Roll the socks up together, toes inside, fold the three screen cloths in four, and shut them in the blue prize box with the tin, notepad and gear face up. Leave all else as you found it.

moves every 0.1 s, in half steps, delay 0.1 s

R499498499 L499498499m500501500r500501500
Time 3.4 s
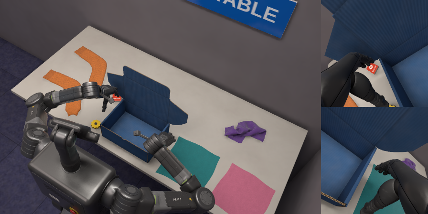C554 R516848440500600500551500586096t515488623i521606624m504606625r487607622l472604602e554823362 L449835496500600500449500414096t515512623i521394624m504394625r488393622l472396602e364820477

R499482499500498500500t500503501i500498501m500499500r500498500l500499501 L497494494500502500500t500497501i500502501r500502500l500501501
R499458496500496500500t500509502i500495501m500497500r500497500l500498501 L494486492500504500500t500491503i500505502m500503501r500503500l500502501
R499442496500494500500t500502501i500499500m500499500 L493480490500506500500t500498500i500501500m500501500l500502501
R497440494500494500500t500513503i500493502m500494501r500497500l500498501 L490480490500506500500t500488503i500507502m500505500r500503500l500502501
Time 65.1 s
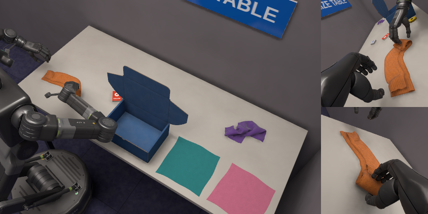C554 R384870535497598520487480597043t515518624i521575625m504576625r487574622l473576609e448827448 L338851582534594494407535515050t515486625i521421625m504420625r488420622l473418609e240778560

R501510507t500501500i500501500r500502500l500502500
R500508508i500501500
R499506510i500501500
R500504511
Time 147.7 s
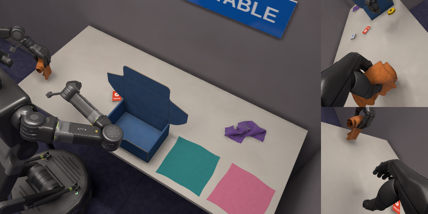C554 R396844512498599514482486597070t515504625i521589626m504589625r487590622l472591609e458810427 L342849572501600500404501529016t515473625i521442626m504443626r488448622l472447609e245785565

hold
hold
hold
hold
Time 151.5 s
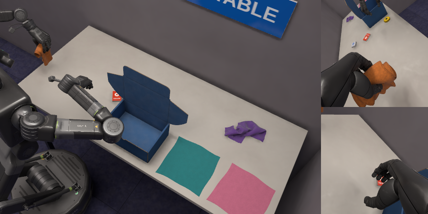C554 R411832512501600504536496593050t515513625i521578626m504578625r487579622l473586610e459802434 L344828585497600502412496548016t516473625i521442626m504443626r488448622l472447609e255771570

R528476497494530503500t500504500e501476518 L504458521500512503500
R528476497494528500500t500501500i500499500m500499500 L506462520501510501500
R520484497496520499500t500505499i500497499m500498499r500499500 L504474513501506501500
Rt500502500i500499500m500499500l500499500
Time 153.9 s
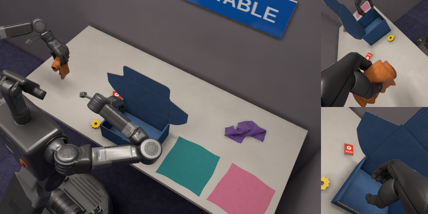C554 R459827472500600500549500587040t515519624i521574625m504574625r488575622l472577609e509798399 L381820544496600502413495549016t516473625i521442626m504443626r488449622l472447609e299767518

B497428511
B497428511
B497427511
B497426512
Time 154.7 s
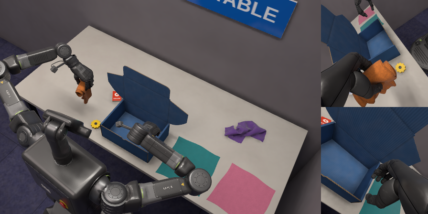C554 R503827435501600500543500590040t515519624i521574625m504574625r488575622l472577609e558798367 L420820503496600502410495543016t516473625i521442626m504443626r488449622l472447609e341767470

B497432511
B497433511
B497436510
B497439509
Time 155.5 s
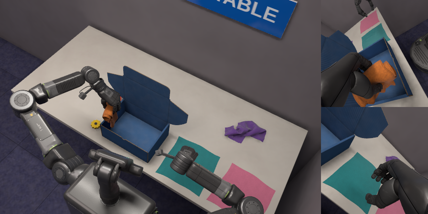C554 R543827406500600500538500593040t515519624i521574625m504574625r488575622l472577609e601798341 L457820468495600502407495538016t516473625i521442626m504443626r488449622l472447609e378767433

B498459507
B498463506
B498468505
B499474504
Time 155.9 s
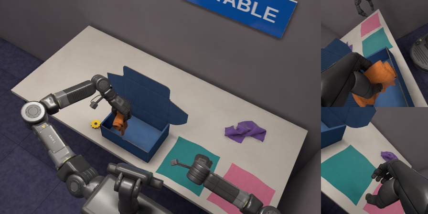C554 R556827397500600500536500593040t515519624i521574625m504574625r488575622l472577609e614798334 L468820458495600502407495536016t516473625i521442626m504443626r488448622l472447609e390767422

L497498500 B499479503
B499484502
B500490501
hold
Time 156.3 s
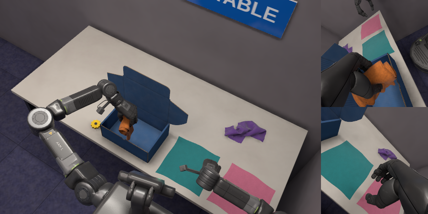C554 R563827393500600500535500594040t515519624i521574625m504574625r488575622l472577609e621798331 L474820453495600502406495535016t516473625i521442626m504443626r488448622l472447609e395767417

hold
hold
hold
hold
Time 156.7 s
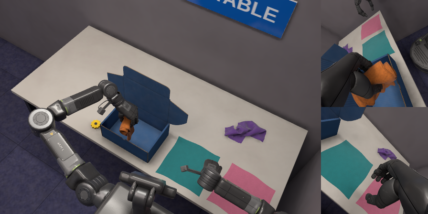C554 R563827393501600500535500594040t515519624i521574625m504574625r488575622l472577609e621798331 L474820454495600501406495535016t516473625i521442626m504443626r488448622l472447609e395767417

hold
hold
hold
hold
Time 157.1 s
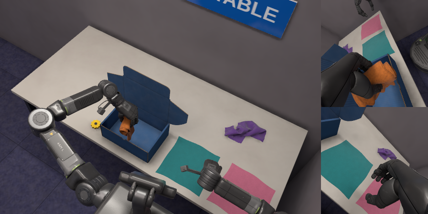C554 R563827393500600500535500594040t515519624i521574625m504574625r488575622l472577609e621798331 L474820453495600502406495535016t516473625i521442626m504443626r488448622l472447609e395767417

hold
hold
hold
hold
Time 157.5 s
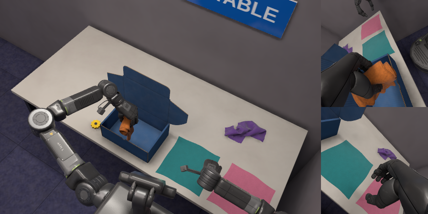C554 R563827393501600500535500594040t515519624i521574625m504574625r488575622l472577609e621798331 L474820453495600501406495535016t516473625i521442626m504443626r488448622l472447609e395767417

hold
hold
hold
hold
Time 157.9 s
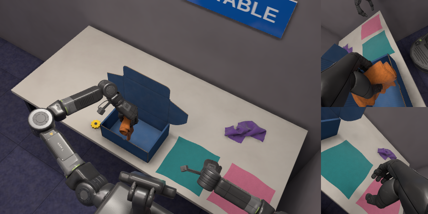C554 R563827393501600500535500594040t515519624i521574625m504574625r488575622l472577609e621798331 L474820453495600501406495535016t516473625i521442626m504443626r488448622l472447609e395767417

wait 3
Le499518504
Le494532506
Le494536506
Le497530506
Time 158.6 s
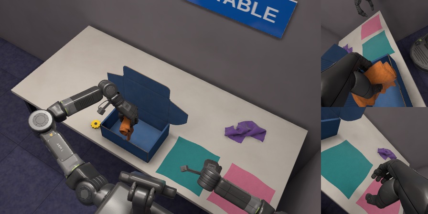C554 R563827393501600500535500594040t515519624i521574625m504574625r488575622l472577609e621798331 L474820453495600502406495535016t516473625i521442626m504443626r488448622l472447609e394772418

Le500526506
Le499524504
Le499524504
Le499524504
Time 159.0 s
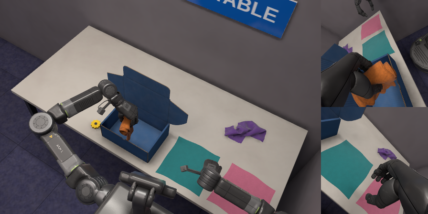C554 R563827393501600500535500594040t515519624i521574625m504574625r488575622l472577609e621798331 L474820453495600501406495535016t516473625i521442626m504443626r488448622l472447609e394777419

hold
hold
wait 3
L499496499
L496496501500498500500
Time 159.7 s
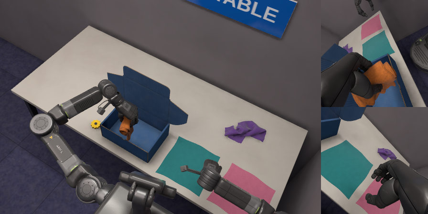C554 R563827393501600500535500594040t515519624i521574625m504574625r488575622l472577609e621798331 L474820453495600502406495535016t516473625i521442626m504443626r488448622l472447609e394779419

L490494504
L484492507500496500500
L476490510500494500500
L470490513501492501500e487498487
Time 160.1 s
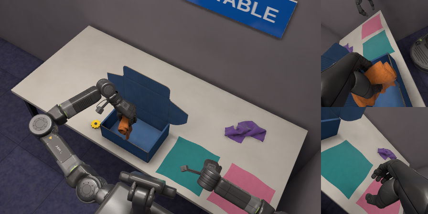C554 R563827393501600500535500594040t515519624i521574625m504574625r488575622l472577609e621798331 L472819455495600501406495533016t516473625i521442626m504443626r488448622l472447609e393779418

L466488514501492501500e487492484
L463486514500492500500e486496486
L459486516500490500500e484498482
L455488517501490501500e483498480
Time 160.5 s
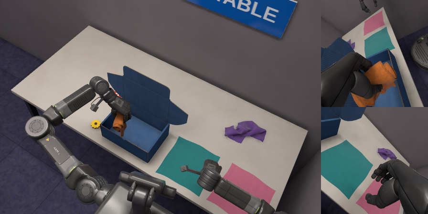C554 R563827393501600500535500594040t515519624i521574625m504574625r488575622l472577609e621798331 L464817458495600501404495527016t515473625i521442626m504443626r488448622l472447609e389778414

L451490516501490501500e482502479
L449490514500488500500e483506480
L449490511500488500500e483508480
L448494510500488503500e483514480
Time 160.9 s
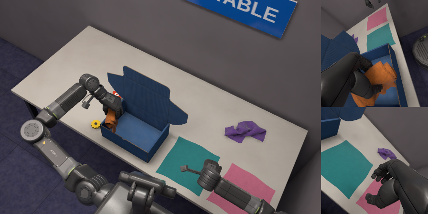C554 R563827393501600500535500594040t515519624i521574625m504574625r488575622l472577609e621798331 L454816462495600501402495519016t515473625i521442626m504443626r488448622l472447609e386780410

L448498510500488503500e484518482
L452502509499490501500e487520484
L456504507500490500500e489522486
L460508506501492501500e489524486
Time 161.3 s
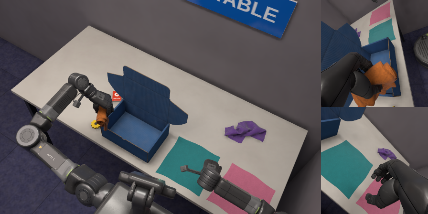C554 R563827393501600500535500594040t515519624i521574625m504574625r488575622l472577609e621798331 L443816464495600500401495512016t515473625i521442626m504443626r488448622l472447609e382784406

L465510504501492501500e490524487
L472514503e493524490
L479516504500496500500e496518493
L487518504e499510496
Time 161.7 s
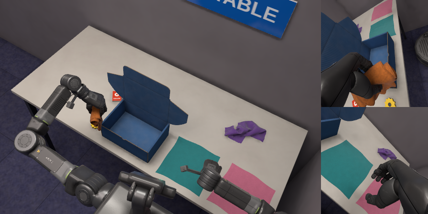C554 R563827393501600500535500594040t515519624i521574625m504574625r488575622l472577609e621799331 L436819465495600500400494507016t515473625i521442626m504443626r488448622l472447609e381789404

L496518504500500503500e500502497
L503518503500502503500e501498501
L510514504500504500500e503492503
L516512504500506500500e504482507
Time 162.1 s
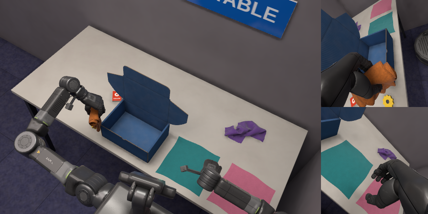C554 R563827393501600500535500594040t515519624i521574625m504574625r488575622l472577609e621799331 L435823466494600500400494507016t515473625i521442626m504443626r488448622l472447609e381788405

Re499498499 L520512506500508500500e533596532
L527510507500510500500e545624542
L551512511501516499500
L586508518500526500500
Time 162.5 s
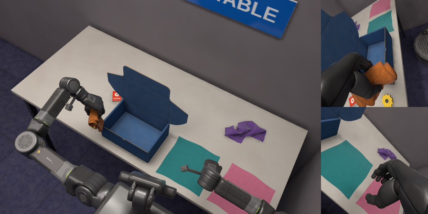C554 R563828393500600500535500594040t515519624i521574625m504574625r488575622l472577609e621799331 L432826466494600500400494507016t515473625i521442626m504443626r488448622l472447609e381795404

L612496527503532503500e595582595
L624486528504536504500e599558596
L624474528504536504500e598530595
L606466524504532504500e586508581
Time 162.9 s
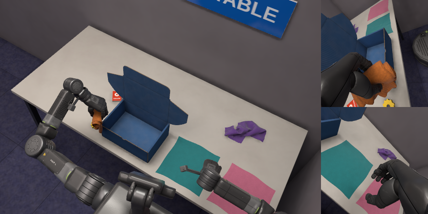C554 R563827393501600500535500594040t515519624i521574625m504574625r488575622l472577609e621798331 L442828469495600499402495518016t515473625i521442626m504443626r488448622l472447609e393806416

L579466517504526504500e567494558
L552470510503518500500e544484538
L537474506501514499500e533486527
L533472504501512499500e531484525
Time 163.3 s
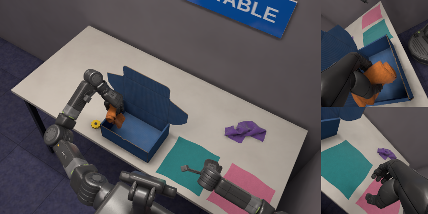C554 R563827393500600500535500594040t515519624i521574625m504574625r488575622l472577609e621799331 L457822473493600502406493534016t515473625i521442626m504443626r488448622l472447609e404804425

L533472504501512499500e531484523
L531472503501510499500e525480520
L527474501500510500500e523480517
L521476501500508500500e521484516
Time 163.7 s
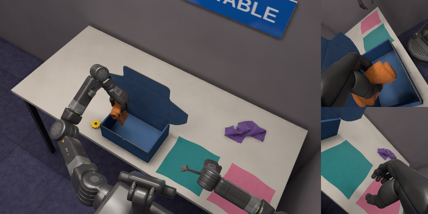C554 R563827393500600500535500594040t515519624i521574625m504574625r488575622l472577609e621799331 L464817474494600503409493541016t516473625i521442626m504443626r488448622l472447609e410801430

L517478500500506500500e518486513
L513482499501504501500e514490508
L510484499501504501500e511492506
Le507494504
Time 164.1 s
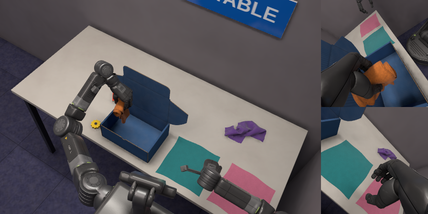C554 R563827393501600500535500594040t515519624i521574625m504574625r488575622l472577609e621798331 L467813475494600503411493545016t516473625i521442626m504443626r488449622l472447609e413798432

L503494497
hold
hold
hold
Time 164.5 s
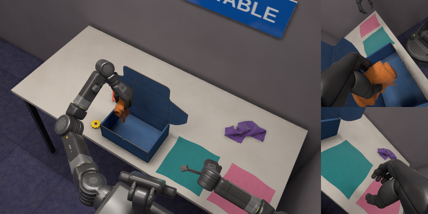C554 R563827393500600500535500594040t515519624i521574625m504574625r488575622l472577609e621798331 L467813475493600503411493546016t516473625i521442626m504443626r488449622l472447609e413798432

hold
L501496496
hold
L501494496
